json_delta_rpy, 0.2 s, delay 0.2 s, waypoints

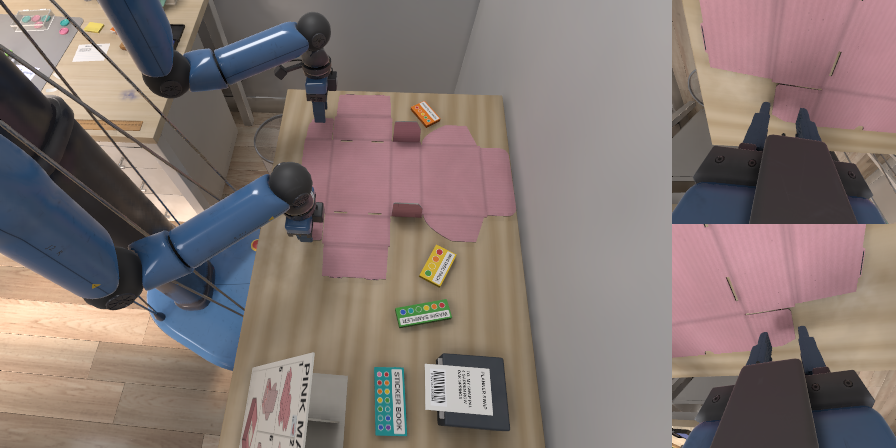R 328 -46 783, 1 11 -99, -9 -99 -11, 40. L 358 294 782, -1 -11 -99, -9 -99 11, 39. Base. Camera 430 -447 1591, -4 45 -89, 100 -1 -5

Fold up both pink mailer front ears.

{"right": {"position": {"x": -0.9, "y": 0.5, "z": -23.8}, "rotation": {"roll": 0.5, "pitch": -0.1, "yaw": 0.1}}, "left": {"position": {"x": 0.2, "y": 0.1, "z": -23.0}, "rotation": {"roll": -0.8, "pitch": 0.1, "yaw": -0.1}}, "base": {"forward": -0.1, "left": 0.0, "turn_left": 0.0}}
